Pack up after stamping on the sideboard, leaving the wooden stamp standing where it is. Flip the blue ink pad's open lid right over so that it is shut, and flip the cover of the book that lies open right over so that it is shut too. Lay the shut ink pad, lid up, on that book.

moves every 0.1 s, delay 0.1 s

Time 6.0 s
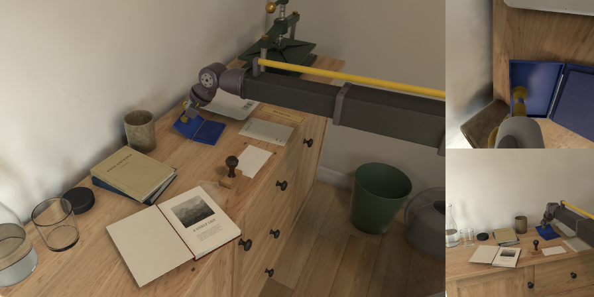C538 R470658493448583519585553498000e516615472

R506493502508510518500
R507493500508509518500
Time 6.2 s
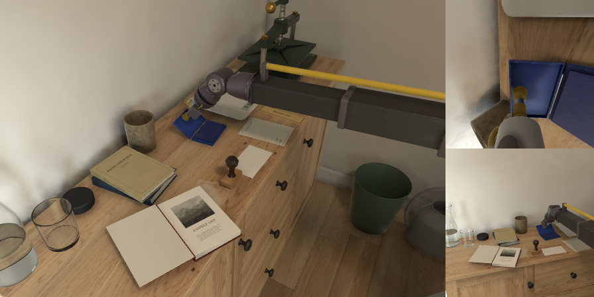C538 R471656493440576527578563495000e521617469

R507492499509507518500
R507493498510504519500
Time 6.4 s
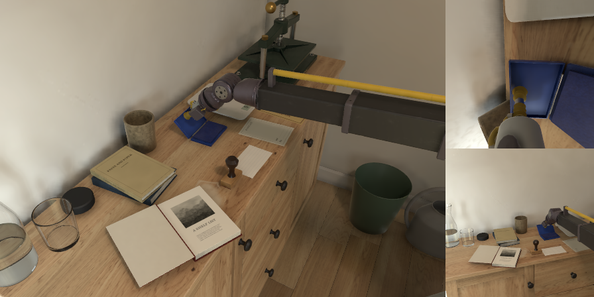C538 R473655493434567534569572494000e525620466

R508494496511502519500
R509495495511501520500
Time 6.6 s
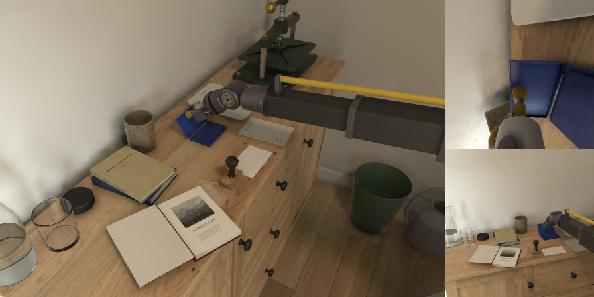C538 R474654493427556540560580498000e530623462

R510495494511500519500
R511496494511500520500
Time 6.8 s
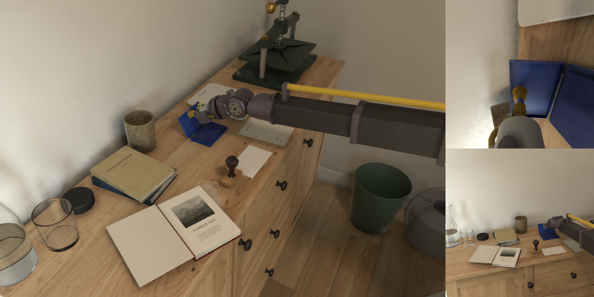C538 R476652492421543544549587504000e534627459

R512497494511500519500
R513497493510500519500
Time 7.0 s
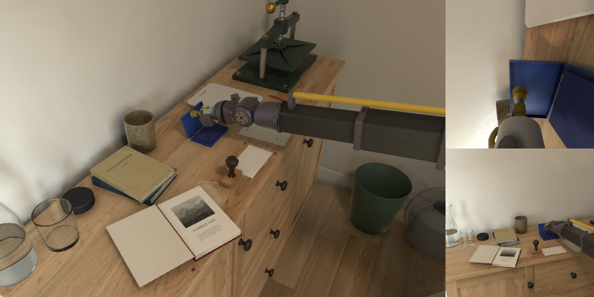C538 R478651491416529546538592510000e539632457

R513498493510500519500
R513499493510500519500
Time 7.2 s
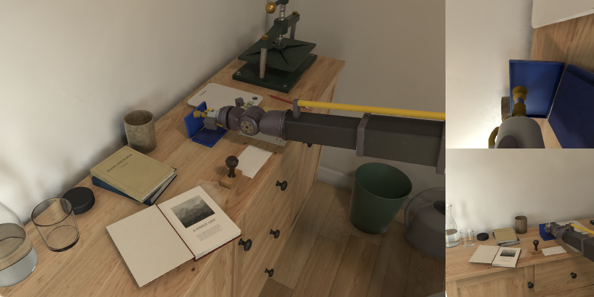C538 R480651489414516548526595516000e542637455

R511500494510500517500
R509501495508500514500
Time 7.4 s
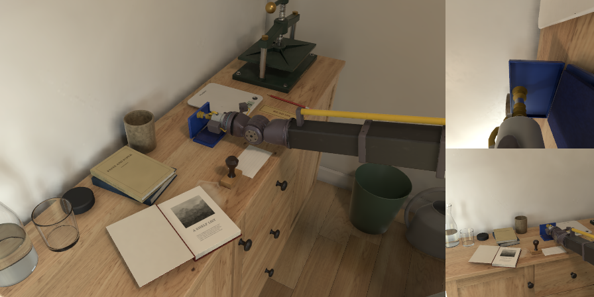C538 R483650488413501548514596523000e546642453

R505501497505500508500
hold
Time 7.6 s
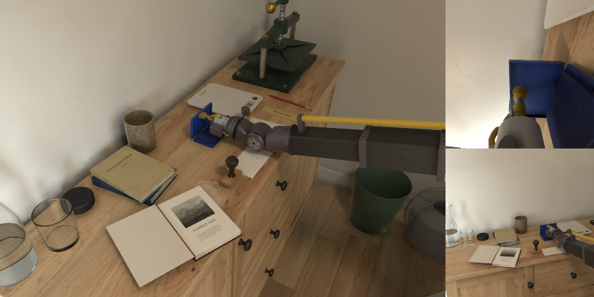C538 R484650487413491548505596528000e547647452

R500502500
hold
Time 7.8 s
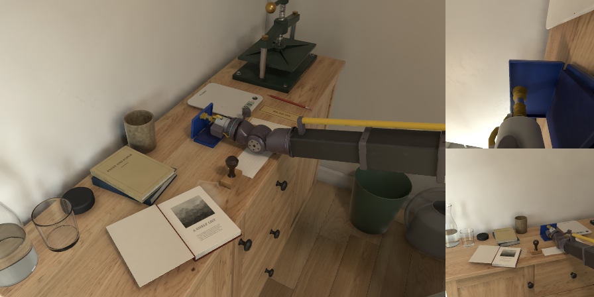C538 R485650487413489548504596529000e548649452

hold
R500502500500500499530
hold
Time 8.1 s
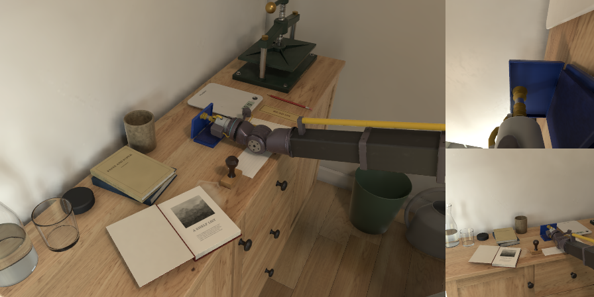C538 R485650487413489548504596529000e548649452

hold
R499502501
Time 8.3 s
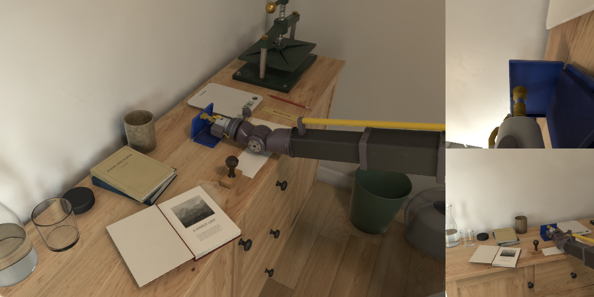C538 R485650487413489548504596529040e548649452

hold
hold
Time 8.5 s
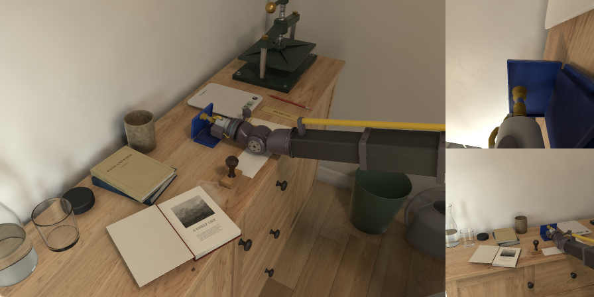C538 R485651487413489548504596529040e548649452

hold
hold
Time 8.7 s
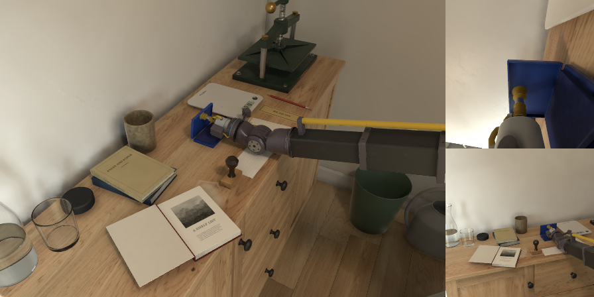C538 R485651487413489548504596529040e548649452

R501500499499500499500
R503502498497500496500
R506503496495500492500
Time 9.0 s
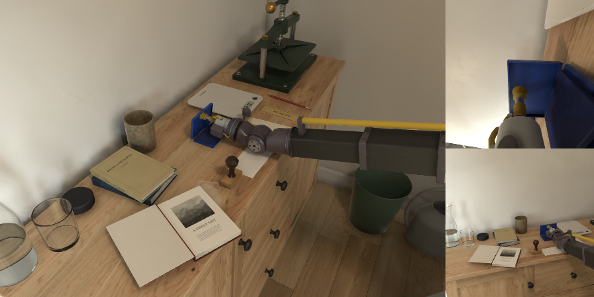C538 R485651487413490548505596528040e548649452

R510504495493500486500
R513502493491500483500
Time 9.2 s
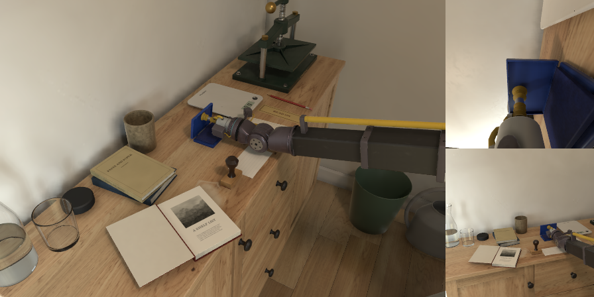C538 R486651486413497548511596525040e549647451

R513498493490500481500
R510492495489500481500
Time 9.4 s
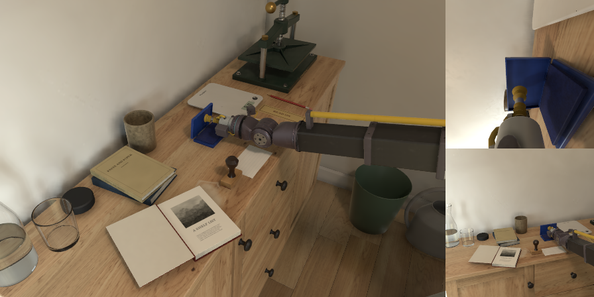C538 R489652485413510548522596519040e551642450

R505486497489500481500
R501481499489500481500
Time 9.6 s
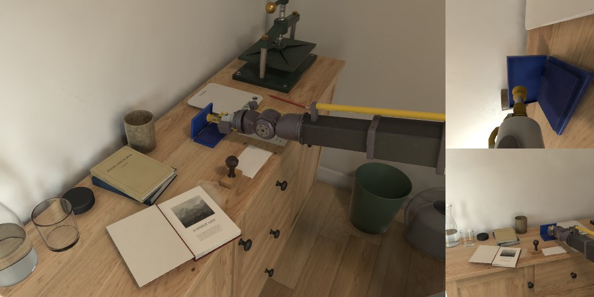C538 R490650484415524547534593512040e553636449

R498480500490500481500
R495483503490500480500
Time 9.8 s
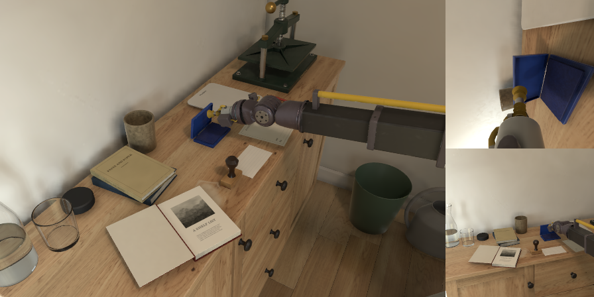C538 R490646484419538545545589506040e552627450

R492487505490500481500
R487492507489500481500
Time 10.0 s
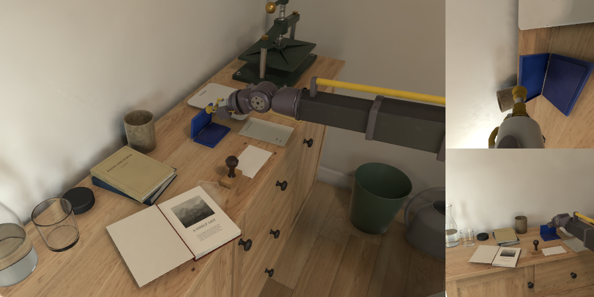C538 R489643484425551542556583500040e549619451

R484496509489500481500
R481499510489500480500
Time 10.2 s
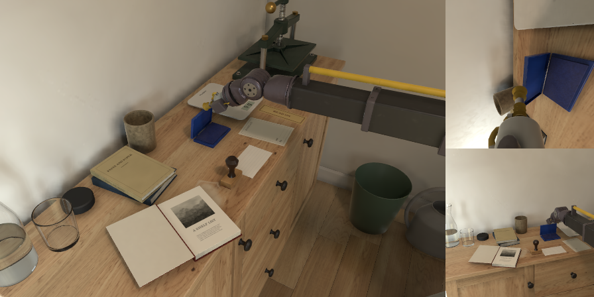C538 R487642486431562538565575495040e544612454

R481502510489500480500
R484505508490500481500
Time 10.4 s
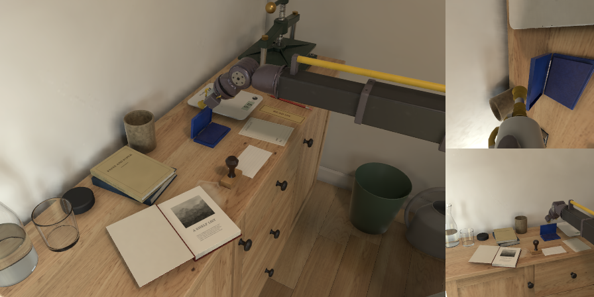C538 R483642488440573533575566490040e536607459

R489510506490500481500
R494514504490500481500
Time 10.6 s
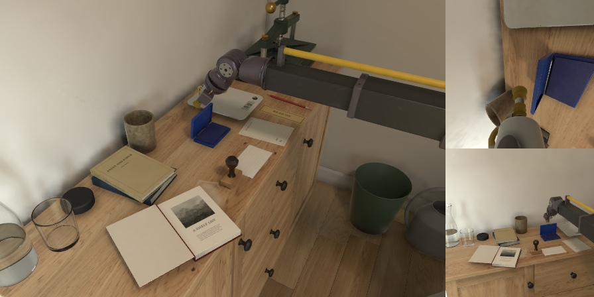C538 R480643489450582528582555486040e528604463

R497516502489500481500
R505515497489500481500
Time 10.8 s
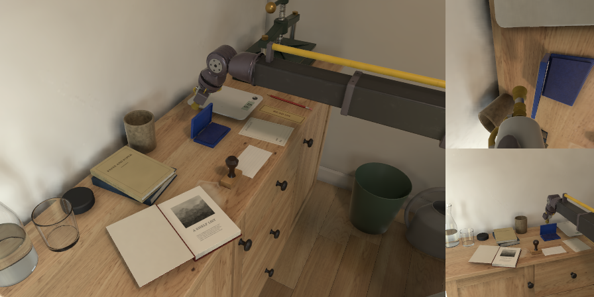C538 R479646490460589522588544482040e522603466

R515511492490500481500
R524507487491500482500
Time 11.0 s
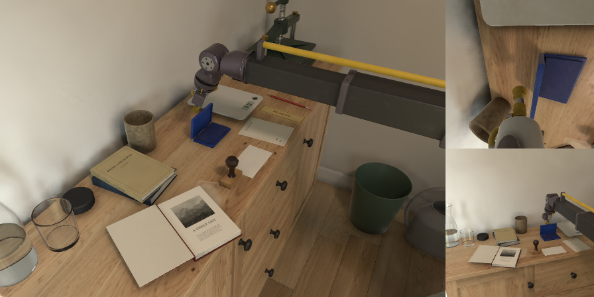C538 R480648489472595516593531479040e517603469

R529505484491500483500
R530508483491500485500
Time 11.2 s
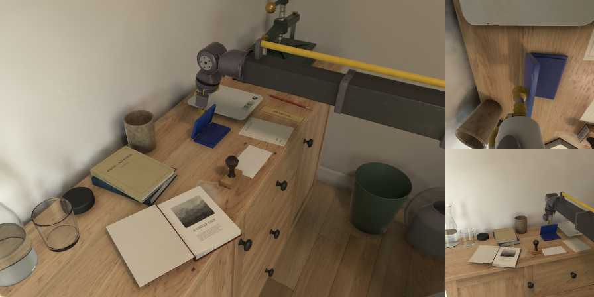C538 R485650487483598510596519478040e515602470

R528513484492500487500
R522519488495500490500
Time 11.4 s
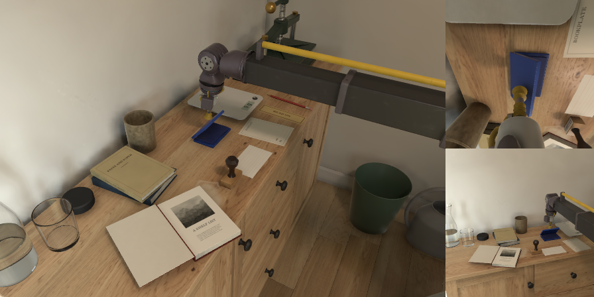C538 R491651484492600504597509477040e516603469

R515525492497500494500
R508527496498500497500
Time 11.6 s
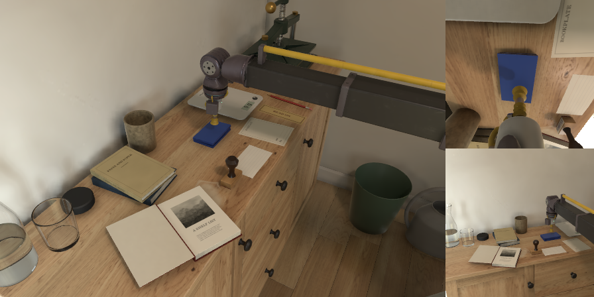C538 R495655481498600501597502477040e517605469

R503525498499500499500
R501521500
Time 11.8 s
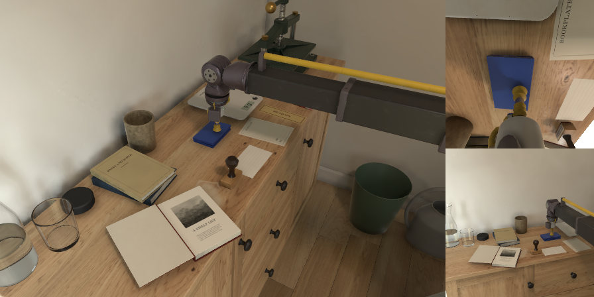C538 R496660481500600500597500477040e518610468

R500518500
R500514500
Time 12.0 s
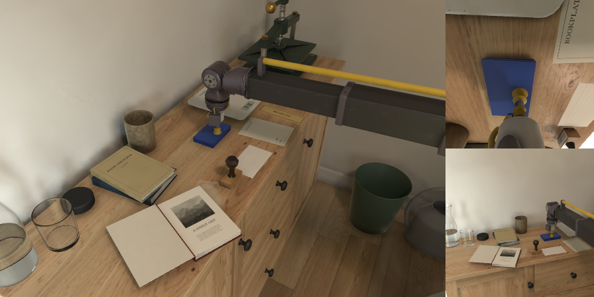C538 R496664481500600500597500477040e518613469

hold
hold
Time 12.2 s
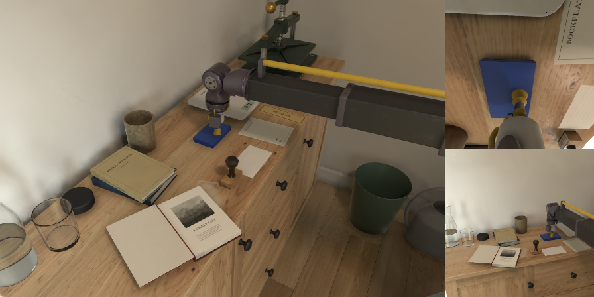C538 R496664481500600500597500477040e518615469

R499498500
R499486499
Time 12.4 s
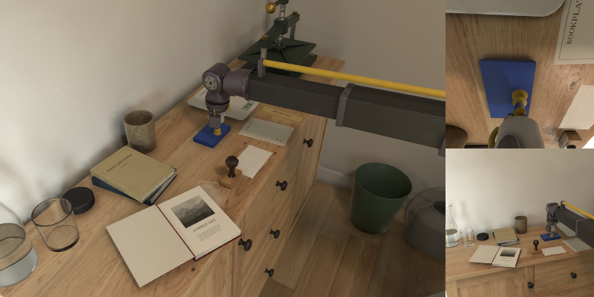C538 R496664481500600500597500477040e518615469

R497471494
R493462485
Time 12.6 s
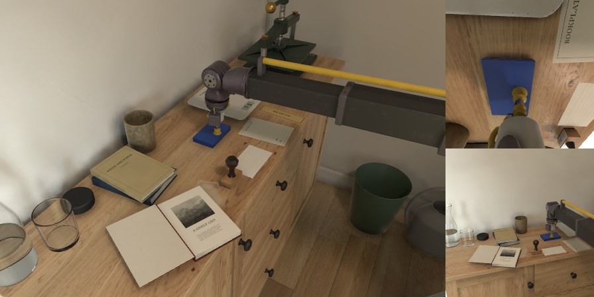C538 R496661480500600500597500477040e518613468

R486464470
R480473457
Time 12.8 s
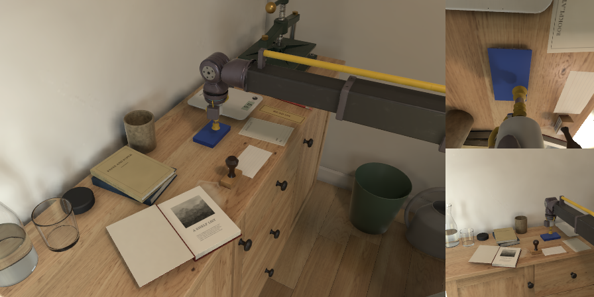C538 R495654477500600500597500477040e517607466

R476483447
R474490444
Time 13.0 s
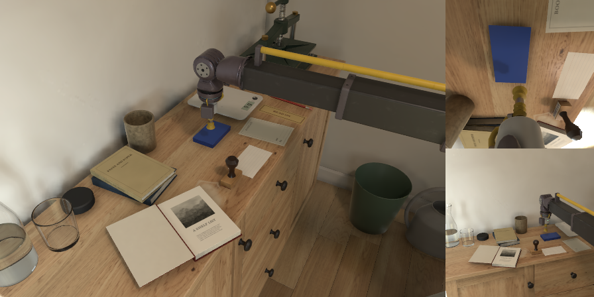C538 R491649468500600500597500477040e514602460

R473495442
R473498442
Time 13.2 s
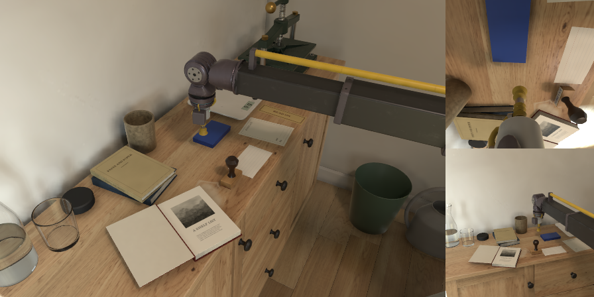C538 R486648458500600500597500477040e510600451

R474499442
R474500442
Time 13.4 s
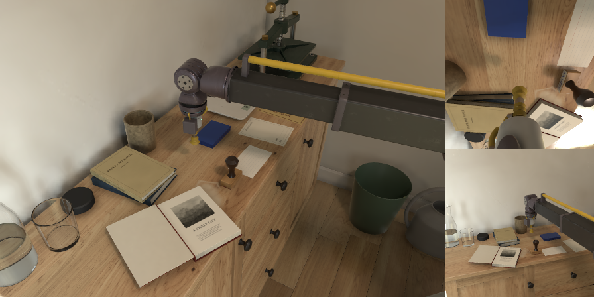C538 R481647447500600500597500477040e505600441

R474500443
R473500442
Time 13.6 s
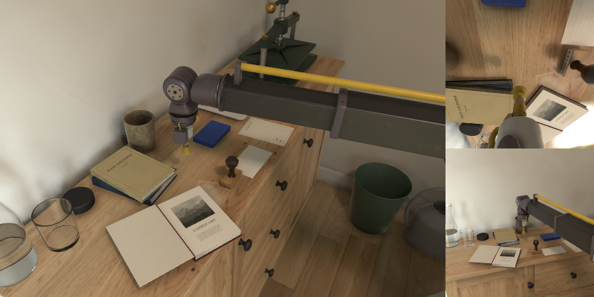C538 R476647436500600500597500477040e501599431

R474500443
R474500442
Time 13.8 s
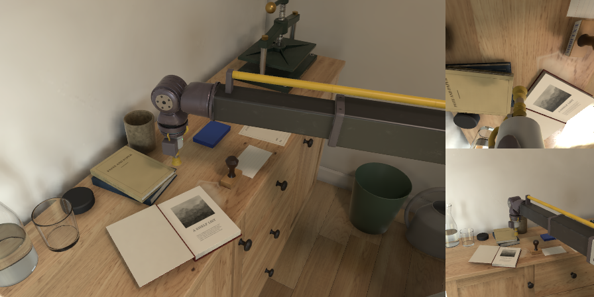C538 R471647425500600500597500477040e496599422

R474500442
R473500442
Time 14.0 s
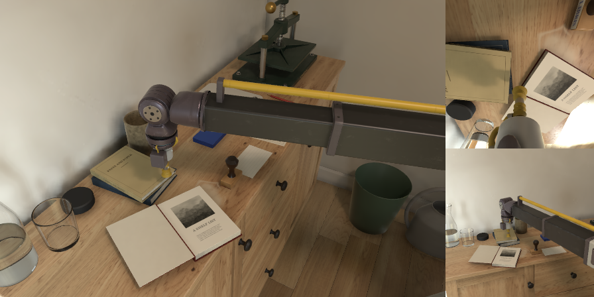C538 R466647415500600500597500477040e492599412

R473500443
R473501443
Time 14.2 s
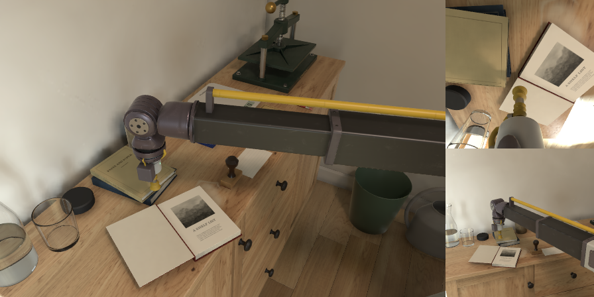C538 R461647404500600500597500477040e487599403

R474502444
R476504446
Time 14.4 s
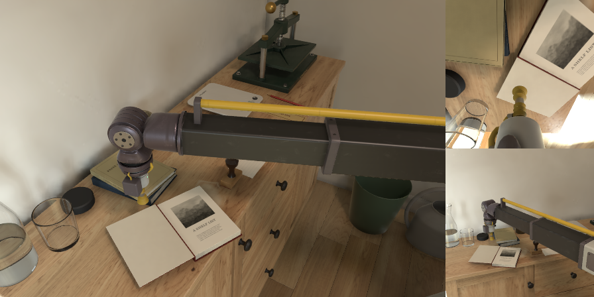C538 R455648393500600500597500477040e482600393

R477506449
R478509452
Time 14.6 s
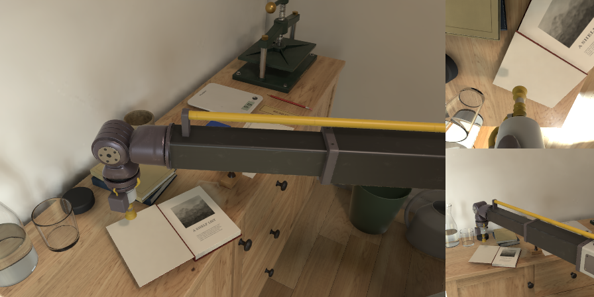C538 R451648383500600500597500477040e477600384

R481510460
R485509468
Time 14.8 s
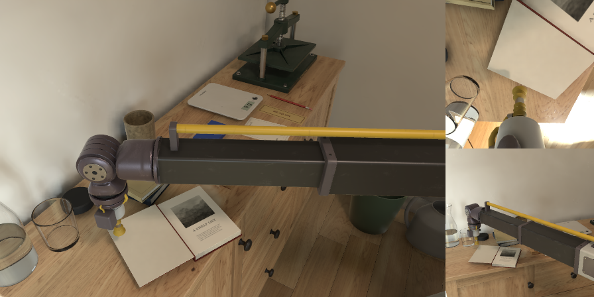C538 R447650374500600500597500477040e473601376

R491506480
R496504490
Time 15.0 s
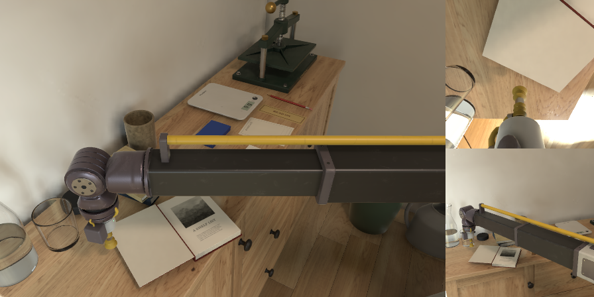C538 R444652368500600500597500477040e470603370

hold
hold
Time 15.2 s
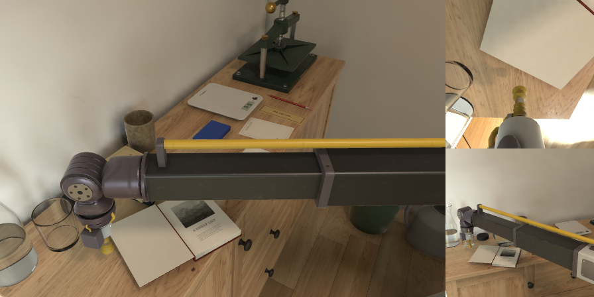C538 R443652367500600500597500477040e469604368

R500500500
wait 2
R501509500
R501519501
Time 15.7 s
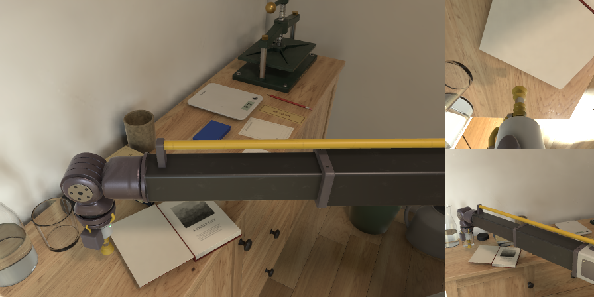C538 R443653367500600500597500477040e469604367

R502528501
R503527502
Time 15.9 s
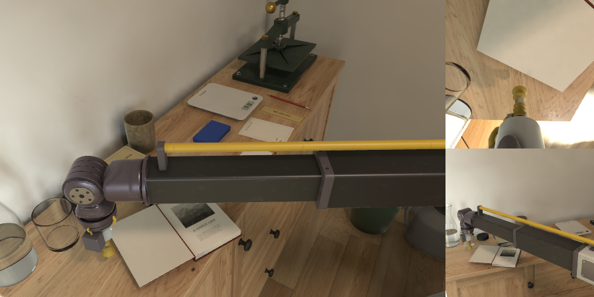C538 R444656367500600500597500477040e469607367

R507520505
R510511508
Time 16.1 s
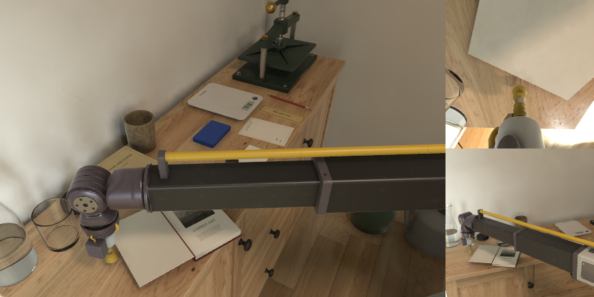C538 R444661367500600500597500477040e469612368

R509498507
R505487503
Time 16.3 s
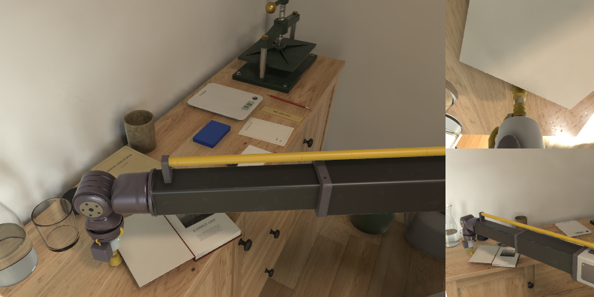C538 R446664369500600500597500477040e471614369

R502478501
R503473502
